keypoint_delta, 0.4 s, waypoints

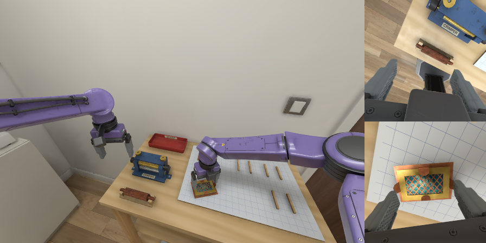R 102 556 361, 2 100 0, 96 -2 29, 93. L -249 376 362, 0 100 0, 100 0 6, 94. Base. Camera 1472, 0 54 84, 100 0 0

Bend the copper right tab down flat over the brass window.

R501525502521510517526487492 L500501500 B500500500
